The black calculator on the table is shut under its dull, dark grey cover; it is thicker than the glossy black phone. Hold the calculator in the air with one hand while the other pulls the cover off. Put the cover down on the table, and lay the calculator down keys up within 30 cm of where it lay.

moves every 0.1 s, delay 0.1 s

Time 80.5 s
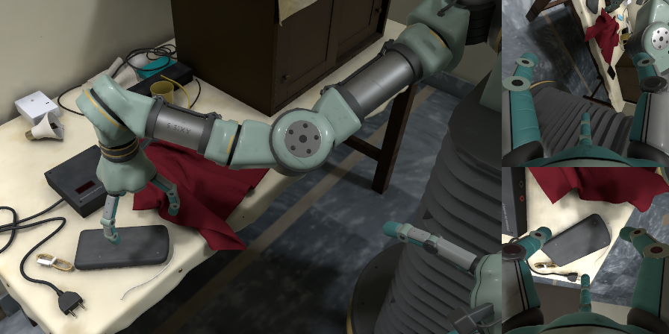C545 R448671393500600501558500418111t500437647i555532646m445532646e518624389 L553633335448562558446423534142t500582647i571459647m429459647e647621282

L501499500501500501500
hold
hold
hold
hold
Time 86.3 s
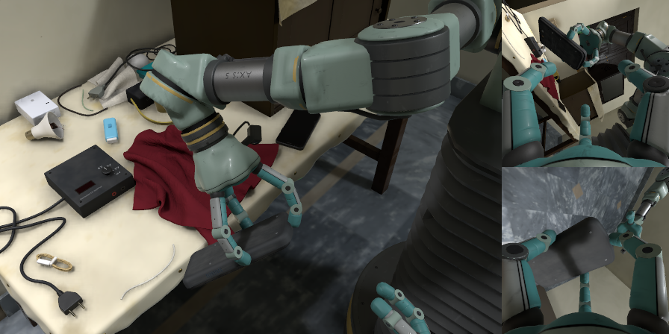C545 R506639357549577459538438431087t500444647i540523646m453525647e542571363 L537647330434465566507409459098t500562648i547473647m453472647e641666318

R546471474489501486500e515467504 L479510498514498513500
R538476479491500489500 L483507499512499510500
R528481485493500492500i463475484 L488504499509499507500i501499500
R517488492 L494502500505499504500
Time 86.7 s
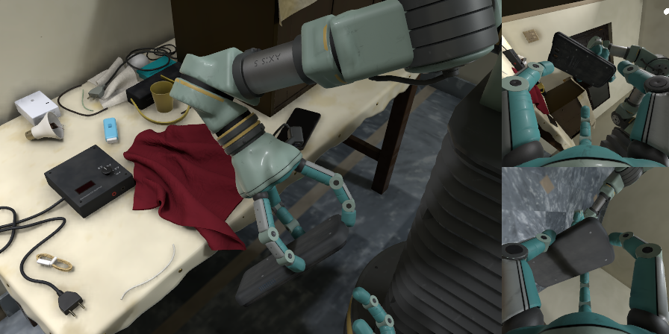C545 R522629348560562449526425439087t500444646i540523646m453525647e548559364 L529651329440444557521420444104t500561647i552470646m448470646e625662325

hold
hold
hold
hold
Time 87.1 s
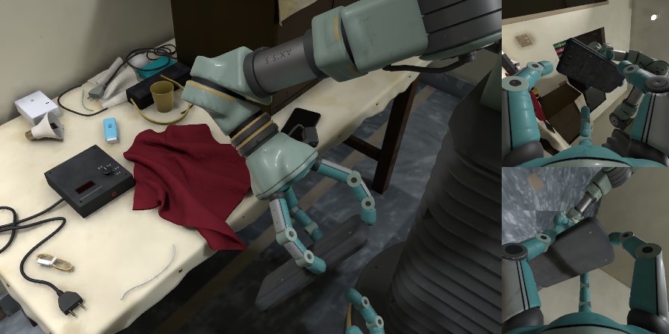C545 R526626346562558447523422442087t500444646i540523646m454525647e550557364 L527651328442439554525424440105t500561647i552470646m448470646e619658326

hold
Rt500542490i464475484m544467480
R501499500
L503497501
R501499500t500540491i465475485
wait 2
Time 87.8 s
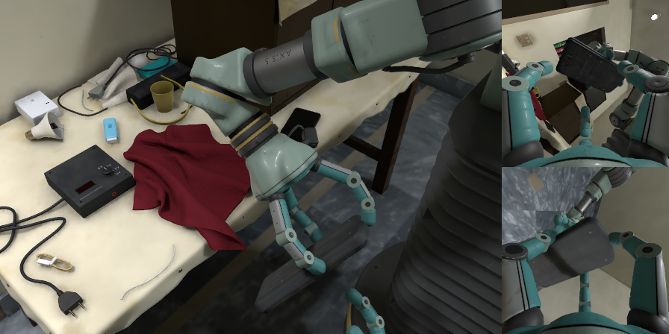C545 R526626346562558447523422442087t500444646i541522646m454525647e550557364 L527651328441439554524423440105t500561647i552470646m448470646e620659326

L496494506
L489489512
L482483518501500500500
L479481520
L481481519
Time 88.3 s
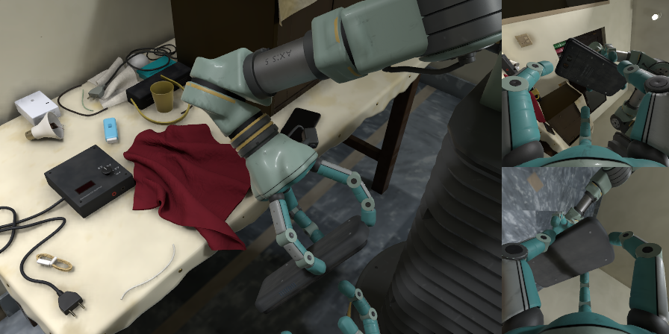C545 R526626346562558447523422442087t500444646i541522646m454525647e550557364 L524649331441439554524424440105t500561647i552470646m448470646e618658328

L484483516
Rt500541491i466475486m543467480 L488486512
L491488510
L494491507
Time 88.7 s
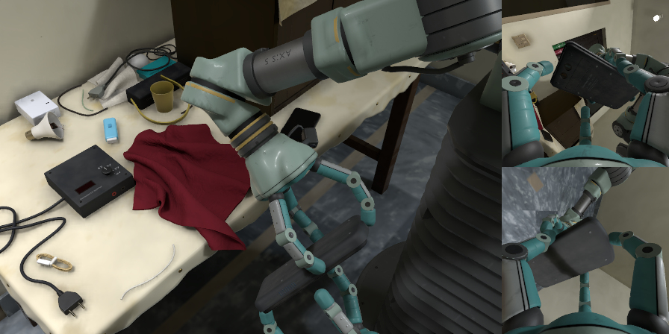C545 R526626346562558447523422442088t500444646i541522646m454525647e550557364 L517644337441439553524424440105t500561647i552470646m448470646e614657331

hold
L500496502500500499500
hold
Lt500491500i493505500m508505500
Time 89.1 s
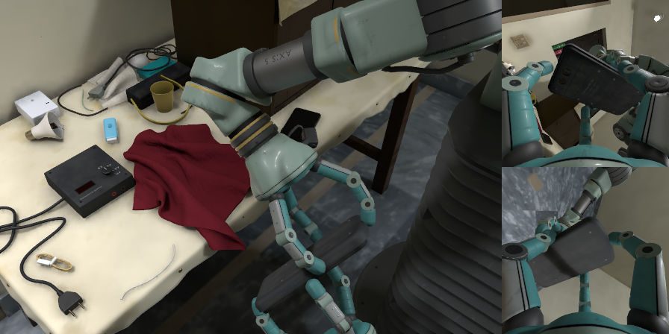C545 R526626346562558447523422442088t500444646i541522646m454525647e550557364 L515642339441439553524424440105t500561647i552470646m448470646e613656332

Ri467476487m543466480 Lt500487500i489506500m511507500
Li490506500m511507500
Rt500540492 Lt500503500i499501500m501501500
Lt500499500i492505500m507504500
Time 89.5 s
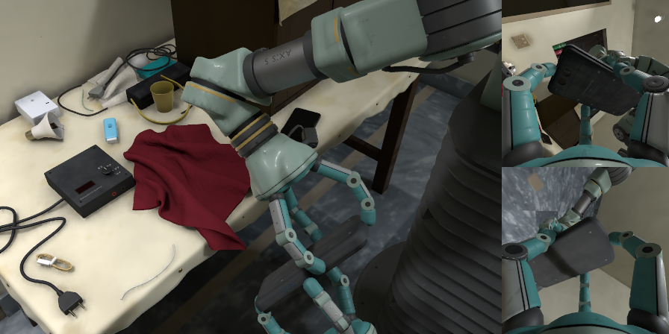C545 R526626346562558447523422442088t500444646i541522646m454525647e550557364 L515642339441439553524424440093t500554647i548472647m453473646e613657332

hold
R501499500t500541491i468476487 Lt500495500i491505500m508505500
Lt500495500
L501497501t500494500i490505499m508505500
Lt500494500i489506499
hold
Rm542465480 Lm508506499
hold
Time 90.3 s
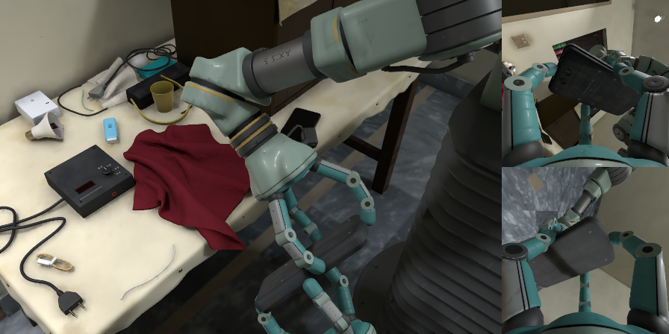C545 R526626346562558447523422442088t500444646i541522646m454525647e549557364 L515642339441439553524424440090t500554647i547474647m456474646e613656332

R501498501
hold
Rt500540491i469476488m542465479 L502497501500500500500t500493500i488506499m509506500
Lt500492500i487507499m510507500
Lt500491500i485508499m511508499
Lt500491499i484509498m513509498
Lt500490499i483509498m514510498
Lt500489499i482510498m515511498
Lt500488499i480511497m516512497
Ri470477488m541464479
Lt500486499i478512497m518513497
Lt500485498i477513496m519514496
R500498501
Lt500483498i475514495m521515495
Lt500483498i474515495m522516495
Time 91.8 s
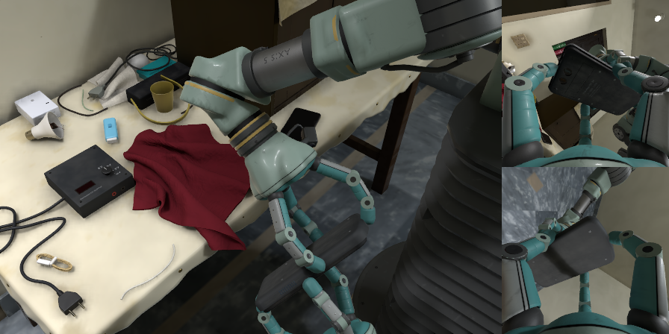C545 R526626346562558447523422442088t500443646i542521646m454524646e549557364 L515642339441439553524424440088t500553646i546474647m456474646e613656332

R500498501500501501500i470478489m541463479 Lt500482498i472515494m524517495
R500497501500501502500 Lt500481498i471516494m525518494
R500497502 Lt500480497i470516493
R499497502500501502500 Lt500479497i469517493m527519493
R499497502 Lt500478497i469518492m528519492
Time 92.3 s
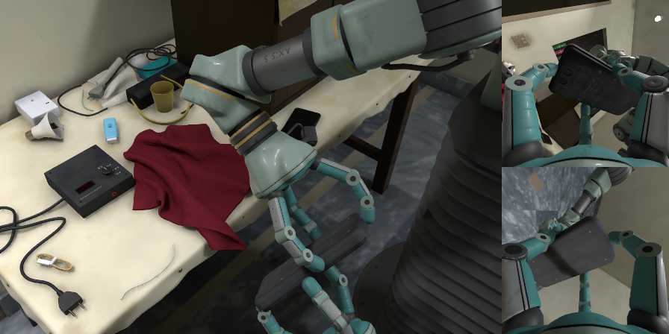C545 R526626346562558447523422442088t500443646i542521646m454524646e550556364 L515642339441439553524424440087t500553646i546475647m457475646e613656332

R498497502501501502500 Lt500477496i467518491m529520491
R498496502
R498496503501502503500 Lt500475496i465519490m531522491
R498496503500502503500 Lt500474496i464520490m532522490
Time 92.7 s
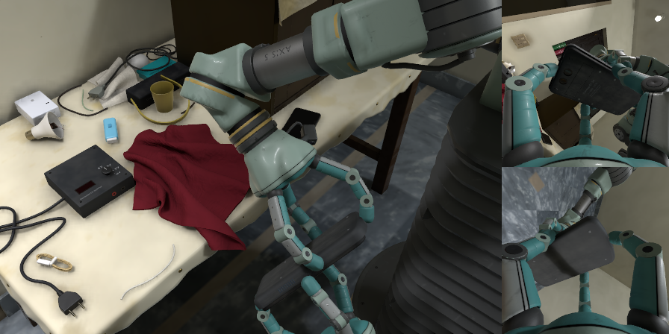C545 R526626346562559447524423441088t500443646i542521646m454524646e550556364 L515642339441439553524424440087t500552646i546474647m457475646e613656332

R498496503500502503500 Lt500473495i463521488m533523489
R498495503500502503500 Li462521488m534524488
R497495503 Lt500472494i461522487m535524487
R497495504501502504500 Lt500471494i461523486m536525487
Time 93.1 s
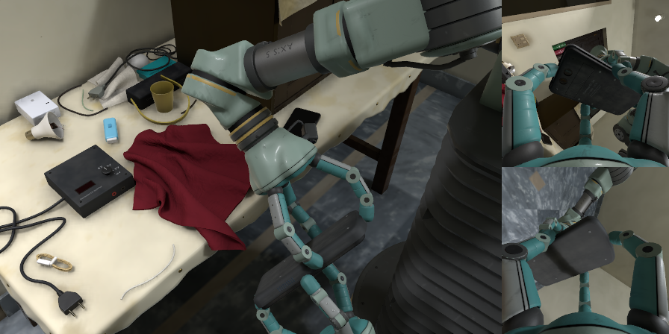C545 R526625347561559447524423441088t500443646i542521646m454524647e550556364 L515641339441439554524424440087t500552646i545475647m457475646e613656332

R496494504t499540492i471477490m541464479 Lt500470494i460523486m537525486
R496494504501503504500 Lt500469493i459524485m538526485
R496494504501503504500 Lt500468493i458524484m539527484
R499496503 Lt500467492i457524483
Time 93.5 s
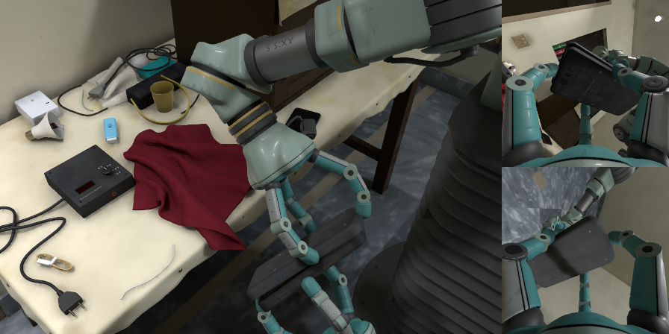C545 R524624348558561446525424440088t500443646i542521646m454524646e550555364 L515642339441440553524424440086t500552646i545475647m457475646e613656332

R500496502500501503500 Lt500466492i457524483m541527483
R501497501500501502500 Lt500465492m543527482
Lt500464491i456526482m544527481
Lt500463491i455526481m544528480
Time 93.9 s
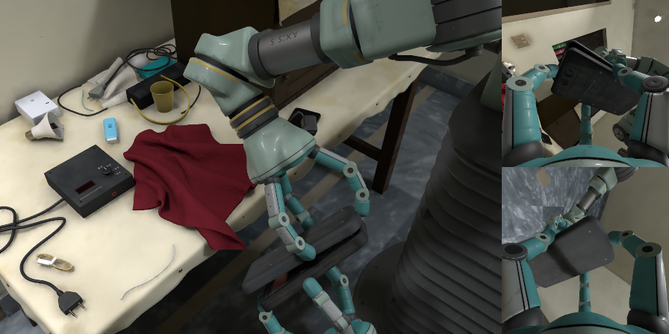C545 R524624348556563446526425440088t500443646i542521646m454524646e552555364 L515642339441439553524424440086t500552646i544475646m456476646e613657332

Lt500462490i455527480m545529479
Li454527479m546529478
R500498501 Lt500461489i453528478m547529477
R494492506 Lt500460488i452528477m548530476
R487487512
R477484519501499502500
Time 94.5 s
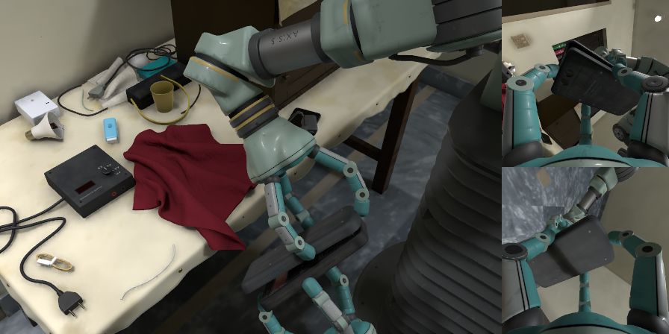C545 R523623348556563446526425439088t500443646i542521646m454524646e551554364 L515642339441439553524424440085t500552646i543476646m456476646e613657332

R470489524502497504500
R465503524504493508500
R463519523505490512500
R462530521506488515500
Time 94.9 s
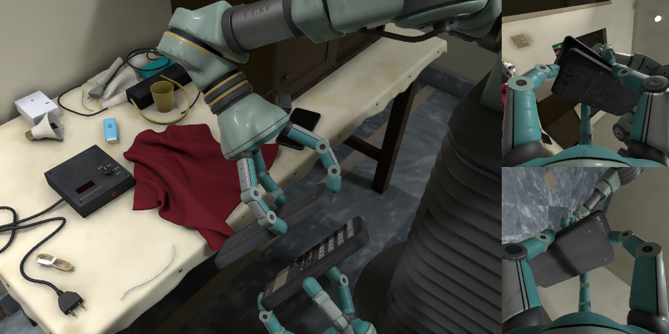C545 R513620356555566449531427439088t500443646i542521646m454524646e544552370 L515642339441439553524424440084t500551646i543476646m456475646e613656332

R462535520507487517500
R463536520507487517500i472478490m542464479
R463536520507487517500
R463536520507487517500
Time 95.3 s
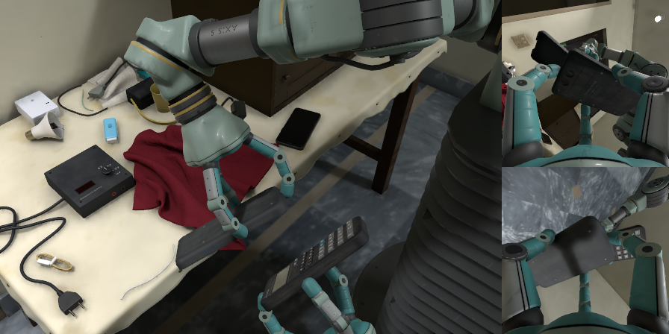C545 R500632363548579462552440440088t500443646i542521646m454524646e536562370 L515642339441439553524424440084t500551646i542476646m457475646e613657332

R463536520507487518500 Lm547532475
R463536520507487518500
R463536521507487518500
R463537521507487517500
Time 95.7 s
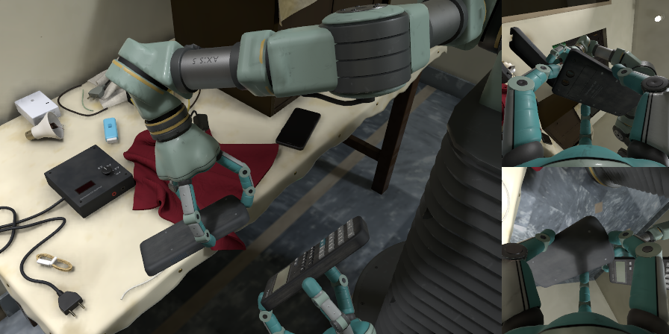C545 R486646371536590476572457446088t500443646i542521646m454524646e531574369 L515642339441439553524424440084t500551646i542476646m456475646e613657332

R463537521507487517500
R463537520507487517500
R463536520507487517500
R465537519507488517500e492536506
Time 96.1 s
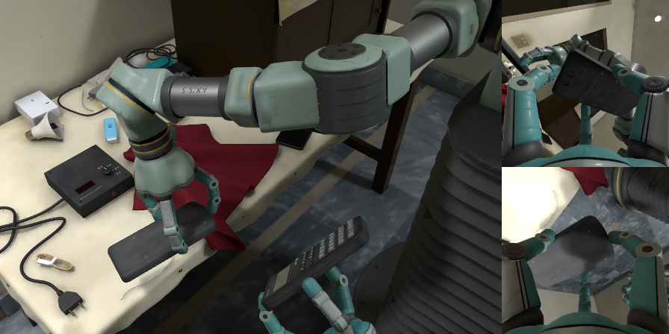C545 R474658377522597487585474454088t500443646i542521646m454524646e528587370 L515642339441439553524424440084t500551646i542477646m456475646e613657332

R468539518506489516500
R476543513505492512500
R485545509503495508500 Lm547533476
R494541505
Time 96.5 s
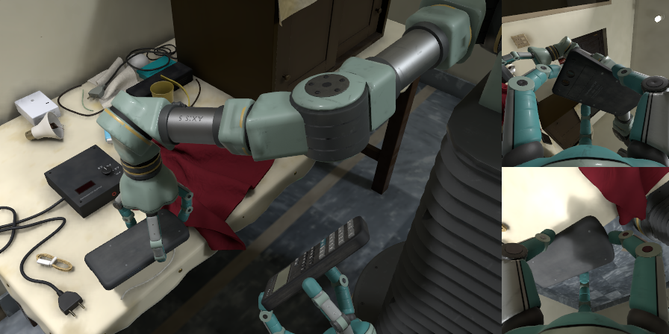C545 R460674384504600498594496467088t500443646i542521646m454524646e525599372 L515642339441439553523424440084t500551646i542477646m456475646e613657332

R499534502
R501526501
R502520500500500501500t499531496i478484494m537474487
R502512500t500511500i493494499m512489499
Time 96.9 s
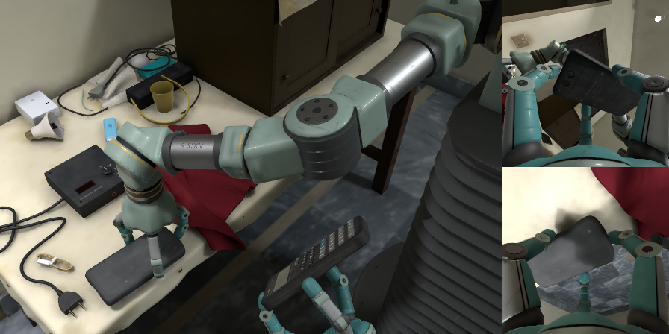C545 R457687386501600500595499469088t500443646i542521646m454524646e525609375 L515642339441439553524424440084t500552646i541477646m456476646e613657332

R502505500t500499500i501500500m499500500
Rt500498500i501501500m498500500
Rt500497500i502501500m497501500
Rt500497500i503502500m496501500
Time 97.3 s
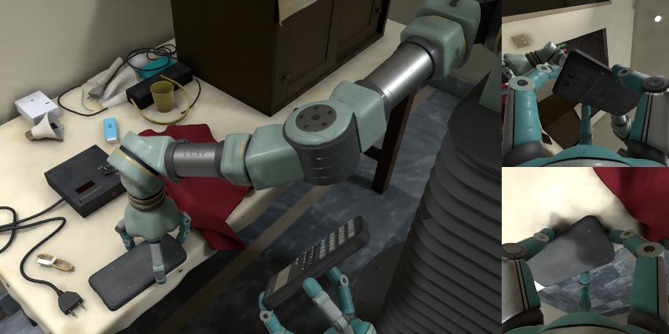C545 R458691386500600500595500469092t500440646i544522646m453526647e525612375 L515642339441439553524424440084t500552646i541477646m456476646e613657332

Rt500492500i512509500m491505500
Rt500494500i511509500m493505500
Rt500499500m496504500 Li455527478m547533475
Rt500503500i503504500
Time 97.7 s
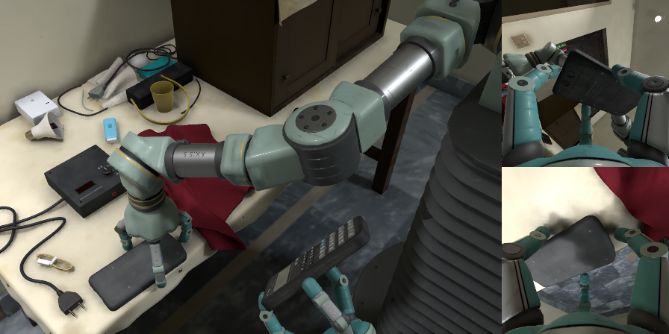C545 R458691386500600500595500469109t500434646i552528647m446530647e525612375 L515642339441439553524424440084t500552646i541477646m456476646e613657332

Rt500504500i500501500
Ri499500500
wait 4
R502497500
hold
hold
Lt500459488i456526478
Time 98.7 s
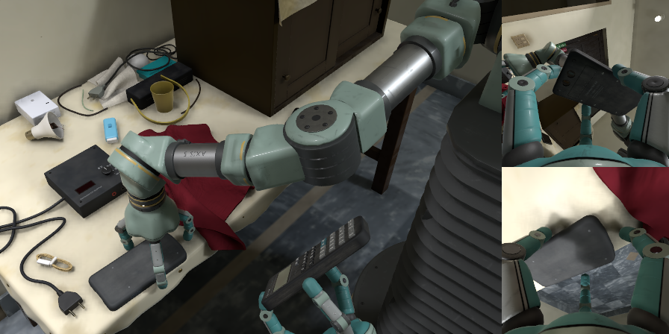C545 R458690386500600500595500469110t500437646i555531647m445531647e525612375 L515642339441439553524424440084t500552646i541477646m456476646e613657332

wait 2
R501487500
R502474500 Li457527479
R504458498499501499500
R509450496499502496500
R518449491497506492500
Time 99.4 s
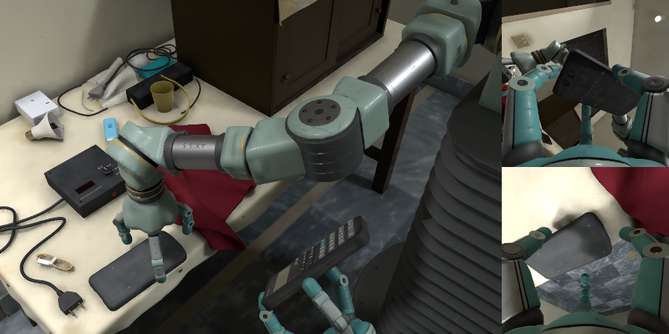C545 R458684385500600499595500469110t500437646i555531647m445531647e526607373 L515642339441439553524424440084t500552646i541477646m456476646e613657332

R527452487496509487500
R534456483495511484500
R538458481494512482500t500503500i496498500m503498500
R539458480494512481500i495497500m504498500
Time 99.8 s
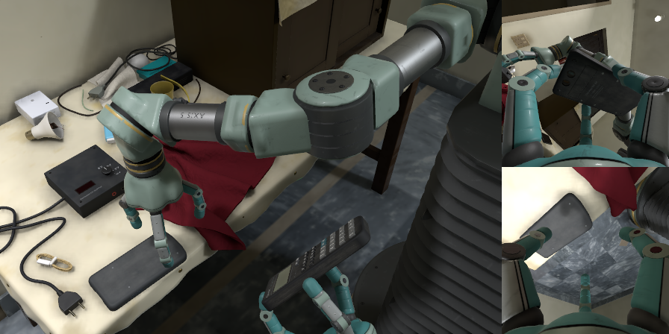C545 R464669382510599495592489462110t500437646i555531647m445531647e527594371 L515642339441439553524424440083t500552646i541477646m456476646e613657332

R540459480494513481500t500511500i486492500m514492500e501464502
R539459480494513481500t500501500i497498500m503499500
R540459480494512481500t500510500i487493499m514492499 Lt500458488i458526480m547533475
R540459480493512481500t500496500i506504500m495503500
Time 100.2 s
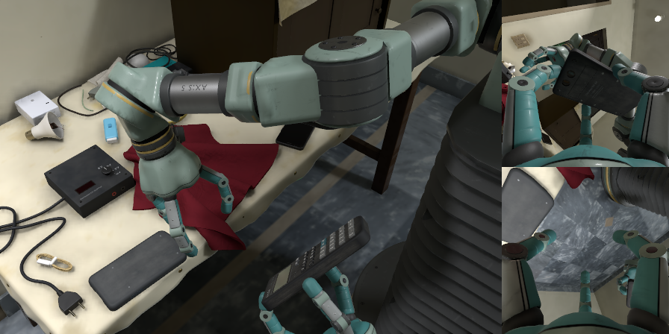C545 R479654374532593484579464450091t500445647i545526647m454526647e528581370 L515642339441439553524424440083t500552646i541477646m456476646e613657332

R540459480493512481500
R540459480494513481500
R540460480494513481500i504502500
R540460480494512481500
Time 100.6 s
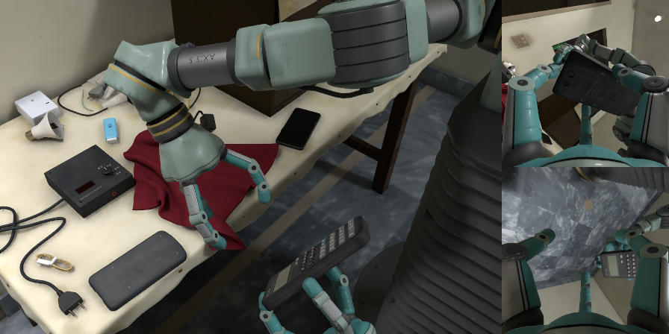C545 R493640366548583471560444443100t500442647i550529647m451528647e531569371 L515642339441439553524424440083t500552646i541477646m456476646e613657332

R540460480493512481500
R540461480494512482500
R540465480494512483500
R540480478495509487500
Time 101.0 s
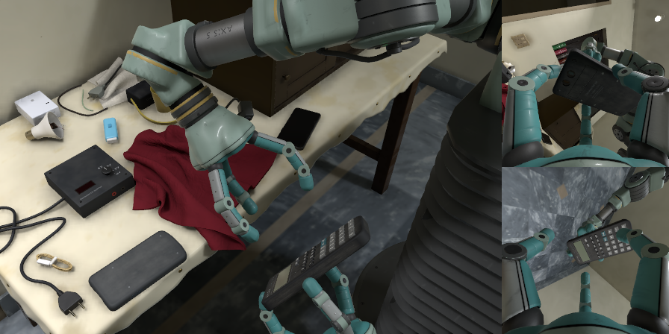C545 R507626359559568456537429440102t500441647i551529647m450529647e536558372 L515642339441439553524424440083t500552646i541477646m456476646e613657332

R538496477497506491500
R533509478
R527515480
R521515484500500499500 Li459525481m548534474
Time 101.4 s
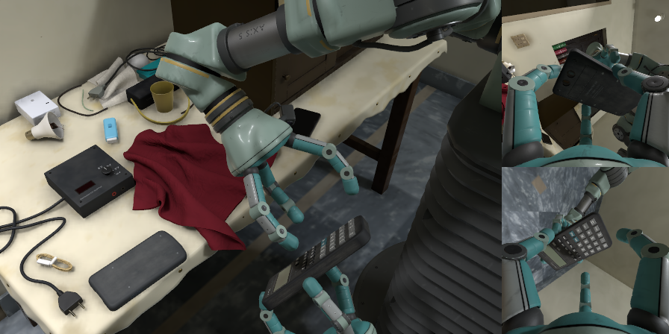C545 R520622351563558448522423441102t500441647i551529647m450529647e544554368 L515642339441439553524424440083t500552646i541477646m456476646e613657332

R516512488
R511507493
R507503497
hold
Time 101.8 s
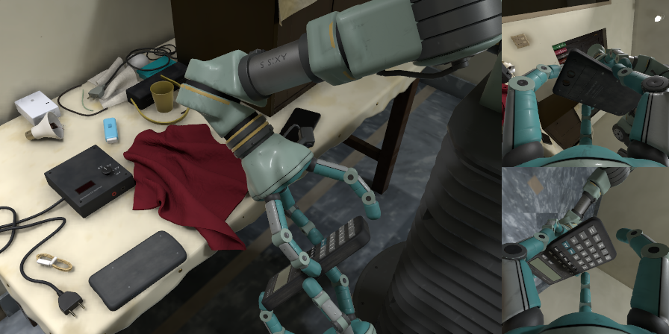C545 R526627346563557448522423441102t500441647i551529647m450529647e549558364 L515642339441439553524424440084t500552646i541477646m456476646e613657332

hold
R501499500
Rt500511500i493496500m507496500
Rt500515500i490494500m510494500
Rt500513500i490494500
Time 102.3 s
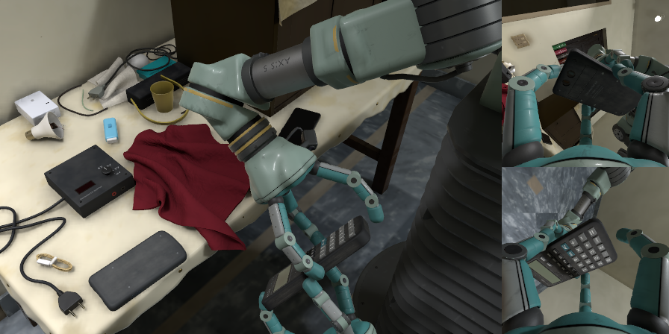C545 R526627345563557448522423441099t500443647i550529647m450529647e549559363 L515642339441439553524424440084t500552646i541477646m456476646e613657332

Rt500495500i490494500m499501500
Rt500503500i492496499m510493499
Rt500513498i482490496m522486496 Lt500459488i460525482
R502499500t500523496i473485492m531482492
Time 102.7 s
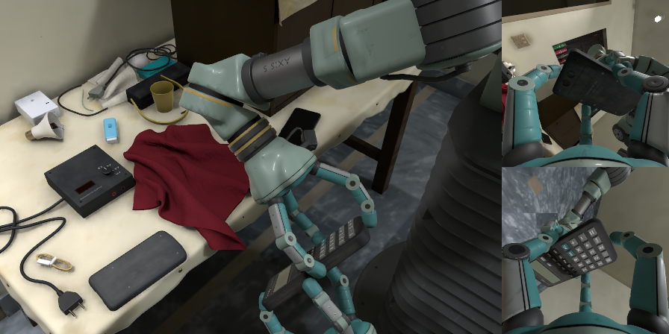C545 R526627345563557448522423441088t500446647i542524647m454527647e549559363 L515642339441439553523424440084t500552646i541477646m456476646e613657332

Rm529483493
hold
Rt500520497
Ri474486493m527482493
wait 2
Lt500478497i478514495m527519493
Lt500501500i500500501m500500501
Lt500502500i501499500m499499500
Lt500502500i502499500m498499500
Lt500503500i502499500m497499500
Lt500507500i508495500m494497500
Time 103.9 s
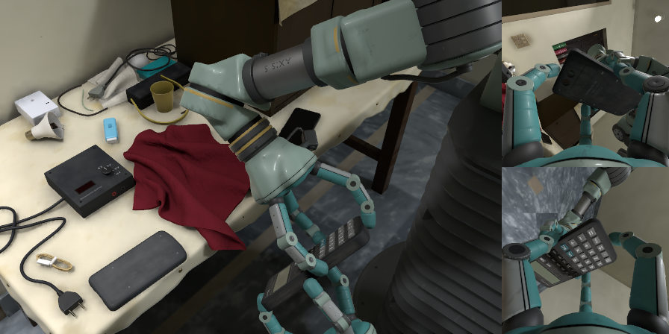C545 R526628345563558448522423440083t500449646i541523646m457527646e550559363 L515642339441439553523424440089t500554646i544476647m454474647e613657332

Lt500509500i511493500m491495500
Lt500505501i508494500m494496500
Li503497500m498498500
Lt500499500
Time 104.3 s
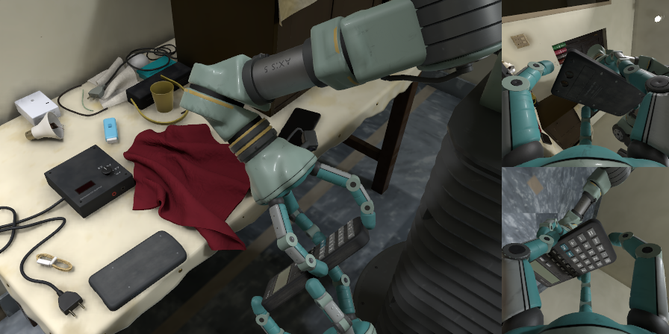C545 R526628345563557448522423441083t500449646i540523646m456526646e550559363 L515642339441439553524424440108t500563646i553470647m446470647e613657332

Lt500499500
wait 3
R494492507
R485485513
R474480521500499502500
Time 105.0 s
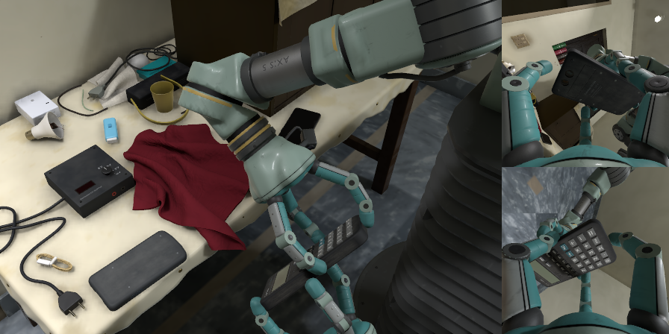C545 R525627346563557448522423440083t500449646i540523646m456526646e549559363 L515642339441439553524424439107t500562647i554469647m447469647e613657332

R467482527501498503500
R461494530503496507500
R457509531504495511500
R455521531506493514500
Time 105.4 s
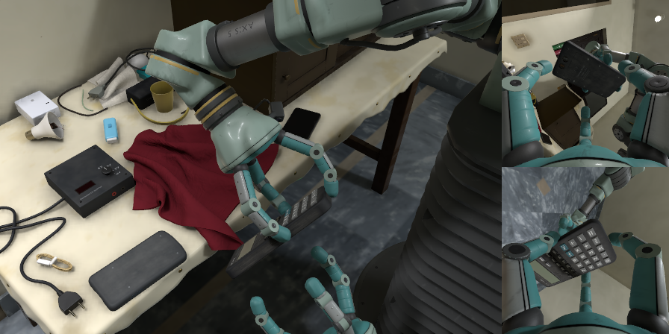C545 R513623355562561451527425440083t500449646i540523646m456526646e540555371 L515642339441439553524424440107t500562647i554469647m447469647e613657332

R455527531507492515500m527481493
R455529531507492516500
R455530531507492517500
R455530531507492517500
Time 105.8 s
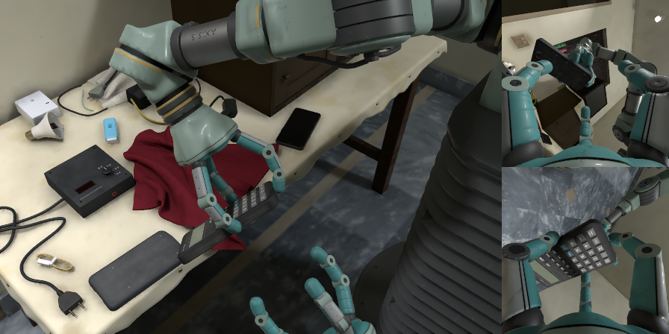C545 R497633367554575462545436438083t500449646i540523646m456526646e531563374 L515642339441439553523424440107t500562647i554469647m447469647e613657332

R455531531507492517500
R455531530507492517500
R455531531507492517500
R455530530508492517500
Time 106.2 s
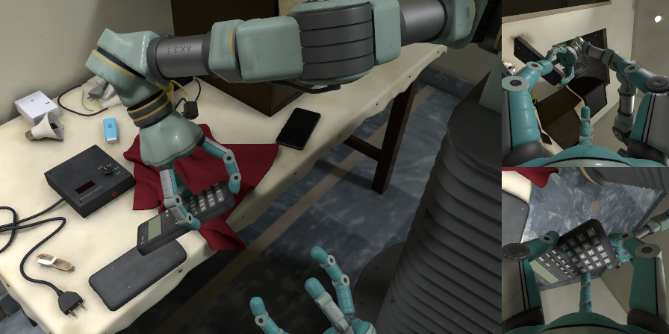C545 R480645378541587474562452438083t500449646i539523646m456526646e524574377 L515642339441439553523424440107t500562647i554469647m447469647e613657332

R456530531508492517500
R456531531507492517500
R455531531507492517500
R455531531507492517500
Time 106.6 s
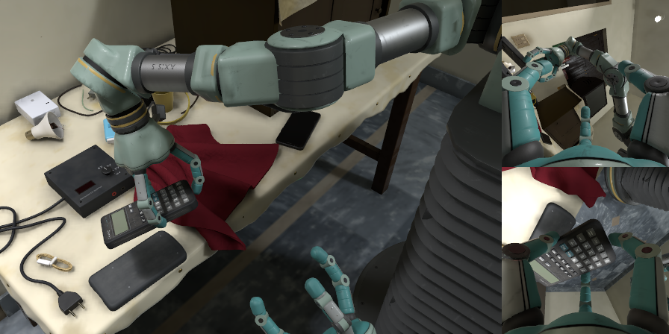C545 R464656389526596486576471442083t500449646i539523646m456526646e518586381 L515642339441439553523424440107t500562647i554469647m447469647e613657332

R455531530507492517500
R457531530507492517500
R459533528506493516500
R469538522505495512500e488531525
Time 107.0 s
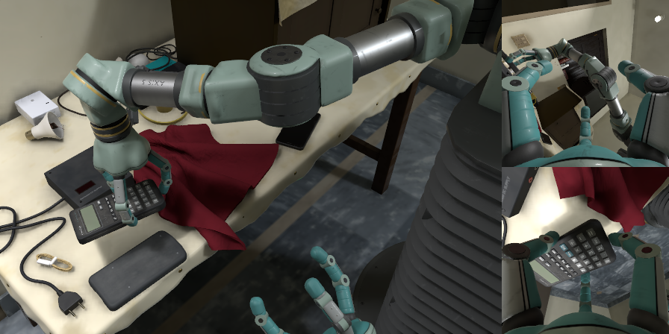C545 R447668400508600496585491448083t500449646i539523646m456526646e512597388 L515642339441439553523424440107t500562647i554469647m447469647e613657332

R480543514503497508500
R492541506501498505500
R498536502i476485493
R501527500
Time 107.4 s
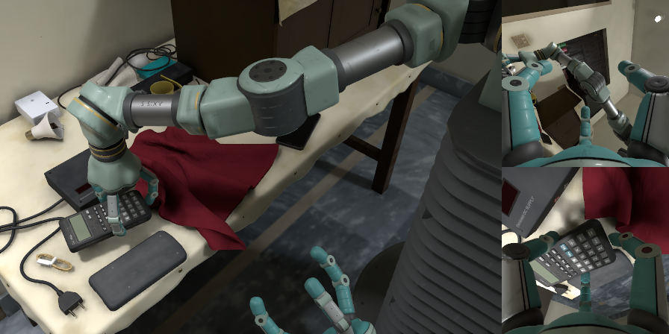C545 R440683405500600500588500452083t500449646i539523646m456526646e509608396 L515642339441439553524424440107t500562647i554469647m447469647e613657332

R502521500t500516498i482489496m521486496
R502512500t500505500i494496500m507495500
R502505500t500499500i500501500m499500500
Rt500498500i502501500m498501500
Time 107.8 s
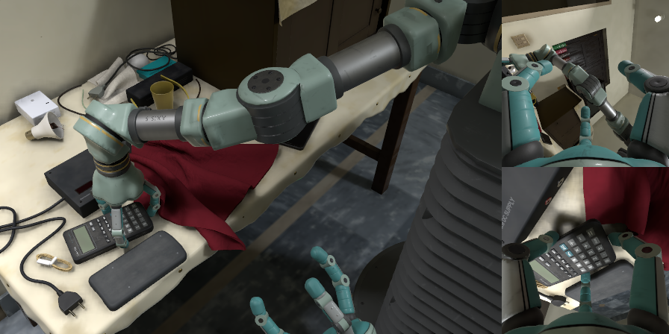C545 R440690405499600500588501452084t500448647i540523647m455526647e509613398 L515642339441439553524424440107t500562647i554469647m447469647e613657332

Rt500497500i503502500m497501500
Rt500496500i503502500m497502500
Rt500493500i509506500m494503500
Rt500496500i508505500m497502500
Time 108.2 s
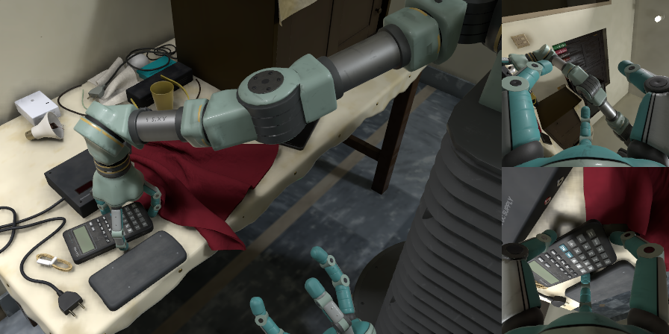C545 R440691404499600500588501452092t500444647i543525647m452528647e509614399 L515642339441439553523424440107t500562647i554469647m447469647e613657332

Rt500499500
hold
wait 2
R502487501
R502475501
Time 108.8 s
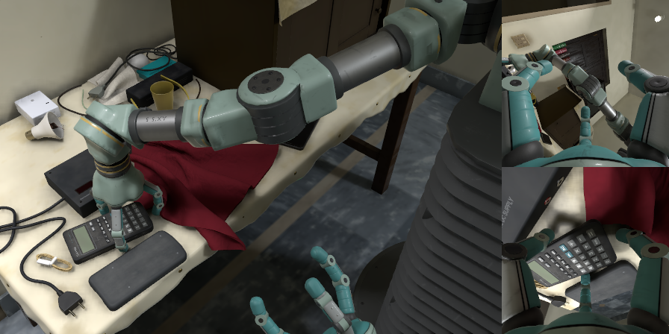C545 R440690405499600500588501452101t500441647i550529647m449529647e509614399 L515642339441439553524424440107t500562647i554469647m447469647e613657332

R502460500
R503451500t500497500i503502500m497501500
R502445500t500489500i510506500m490506500
R502444500t500481500i517510500m483510500
